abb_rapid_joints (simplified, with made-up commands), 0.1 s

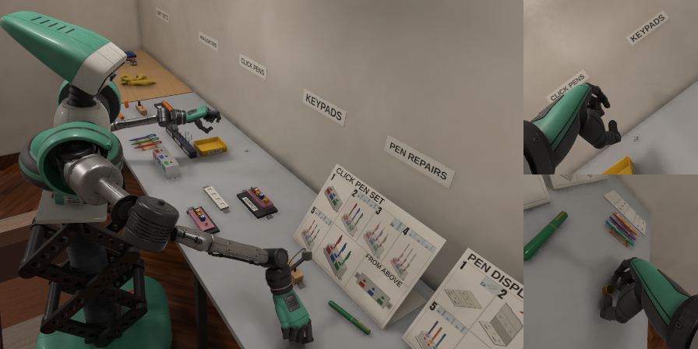R joints 99 63 -125 72 -121 59 -77, 542 -569 9, 0 1 -100, 28 -96 0, 19, tips 17 23 106, 17 70 108, 6 43 74, -10 41 66, -21 39 60. L joints -21 40 19 127 10 -18 34, 520 362 171, 75 0 -66, -66 1 -75, 16, tips 17 -25 106, 17 -68 108, 7 -44 74, -10 -40 66, -21 -39 59. Torso joints 245. Base. Camera 223 -1138 919, 27 79 -54, 95 -29 6
T_ROB_R: MoveAbsJ [99.1,63.3,-124.6,72.2,-121.3,58.8,-77.2], v10, fine, tool0;
T_ROB_R: g_MoveTo 18.8;
T_ROB_R: Set_thumb [16.7,23.1,106.4];
T_ROB_R: Set_index [17.2,70.5,107.7];
T_ROB_R: Set_middle [6.4,43.4,74.3];
T_ROB_R: Set_ring [-9.7,40.7,66.2];
T_ROB_R: Set_little [-21.4,39.3,59.8];
T_ROB_L: MoveAbsJ [-20.9,40.0,19.5,126.8,9.8,-18.3,33.8], v10, fine, tool0;
T_ROB_L: g_MoveTo 15.8;
T_ROB_L: Set_thumb [16.7,-25.3,106.3];
T_ROB_L: Set_index [17.3,-68.3,107.5];
T_ROB_L: Set_middle [6.7,-43.9,73.6];
T_ROB_L: Set_ring [-9.7,-40.0,65.9];
T_ROB_L: Set_little [-21.1,-39.4,59.2];
Set_torso [245.0];
Set_base [0.0,0.0,0.0];

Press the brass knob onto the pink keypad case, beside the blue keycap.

T_ROB_R: MoveAbsJ [99.0,63.3,-124.6,72.1,-121.3,58.7,-77.1], v10, fine, tool0;
T_ROB_R: g_MoveTo 19.2;
T_ROB_R: Set_thumb [17.4,22.8,106.8];
T_ROB_R: Set_index [17.2,70.6,107.8];
T_ROB_R: Set_middle [6.5,43.5,74.4];
T_ROB_R: Set_little [-21.2,39.3,59.9];
T_ROB_L: g_MoveTo 15.7;
T_ROB_L: Set_thumb [16.7,-25.1,106.3];
T_ROB_L: Set_index [17.3,-68.4,107.6];
T_ROB_L: Set_middle [6.7,-43.9,73.7];
T_ROB_L: Set_ring [-9.8,-39.9,65.9];
T_ROB_L: Set_little [-21.7,-39.4,58.5];
Set_base [-0.1,0.1,0.0];
